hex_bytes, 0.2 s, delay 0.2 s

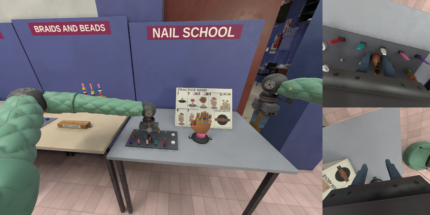R 513 340 520, 0 100 0, -11 0 -99, 53. L -72 498 564, 0 100 0, -100 0 9, 34. Camera 521, 0 44 90, 100 0 0

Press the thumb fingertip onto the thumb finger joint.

80080080080080080085C800800800800800800FF7
